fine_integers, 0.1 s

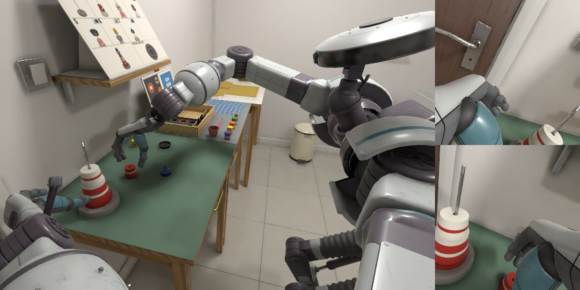R 805 16 902, 10 16 -98, 99 -8 9, 62, tips 21 17 153, 29 99 155, 6 99 155. L 829 281 946, 16 -85 -50, -98 -18 -2, 92, tips 21 -2 153, 30 -114 155, 6 -114 154. Base. Camera 358 620 1359, 19 -85 -49, -97 -23 3
80545,1630,90206,-22510,-20996,-2814,6163,2147,1709,15341,2945,9927,15481,571,9898,15479,82917,28098,94585,17461,-14716,10237,9164,2139,-177,15300,3019,-11355,15493,557,-11406,15437,0,0,0

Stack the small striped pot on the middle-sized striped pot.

81550,411,88883,-21125,-22684,-1824,6160,2143,1681,15342,2949,9900,15479,568,9873,15478,82952,28104,94564,17458,-14716,10234,9113,2146,-268,15301,3014,-11284,15490,560,-11420,15439,6,0,0
